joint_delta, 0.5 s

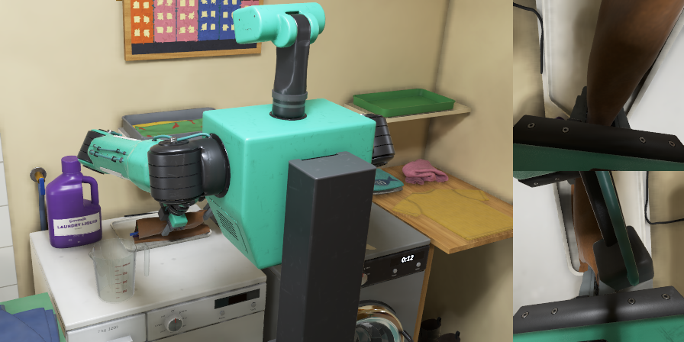R joints 56 33 -83 93 35 -53 -24, 667 -97 74, 53 24 -81, 83 2 55, 4. L joints 79 9 -121 77 46 -60 7, 692 40 43, 55 14 -83, -83 -2 -55, 26. Torso joints 801. Base. Camera -1005 691 991, 80 -47 -38, -49 -87 5

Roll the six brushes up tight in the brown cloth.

R487479499494378481544501 L487514492497388540579498 T501
